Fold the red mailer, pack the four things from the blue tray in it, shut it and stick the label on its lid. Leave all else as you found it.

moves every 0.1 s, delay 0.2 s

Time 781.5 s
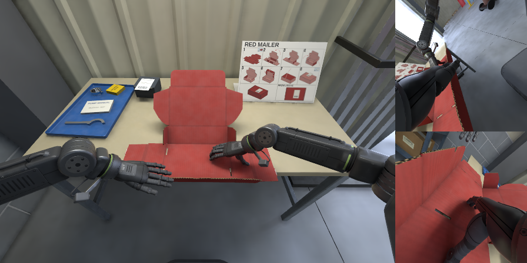C547 R529641336498600503401498517081t513469589i518610590m505610591r490611588l474605570e604578284 L455622300503600506400503494024t547413562i523380581m504374590r484379583l467397571e374570255 E500547

L452522488497503507500
L457523494498502508500r500499499
L469517509499501507500r500498498
L484509526500499506500
L495503538500498505500r500498498
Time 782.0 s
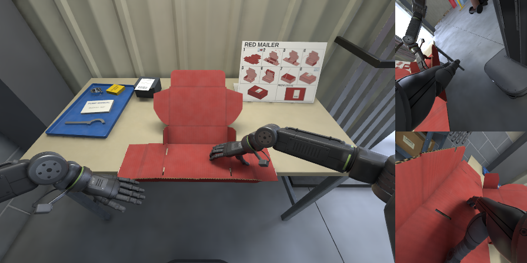C547 R529641336498600503401498517081t513469589i518610590m504610591r490611588l474605570e604578284 L433630294494600500400494500024t547413562i523380581m504374590r485379583l467397571e370560242 E500547

L501499543500498505500r500499498
Rm501488506 L505496544500498505500e511519534
L509493544500499505500
L518492541501501505500r500499499
Rm501489506 L528491535501503505500
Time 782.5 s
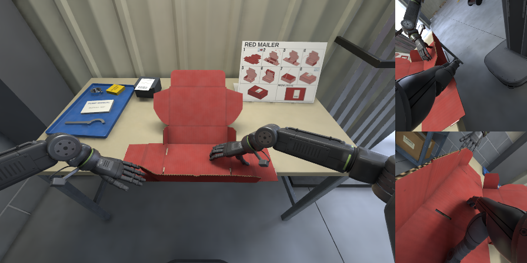C547 R529641336498600503401498517081t512469589i518610590m504610591r490611588l474605570e604578284 L431631311487599499401487497024t547413562i523380581m504374590r485379583l467397572e373568253 E500547

L537492525501504505500
L542493515500504505500
L541496504497500505500r498497496e520505531
L536498494493496504500r499498498e516499525
L529500485490490503500e510494517
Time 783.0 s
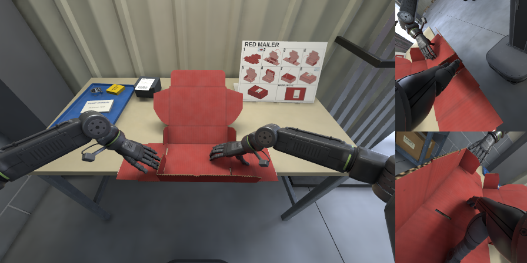C547 R529641336498600503401498517081t513469589i518610590m504610591r490611588l474605570e604578284 L445627324479598499402479502023t547413562i523380582m504375590r485378582l467397572e382575270 E500547

Rm501490506 L521502480488487502500e505493510
Rt498505504 L512502483491489501500r500501501e502494505
L506502491
L502501497498498500500r501502502
Li501499500
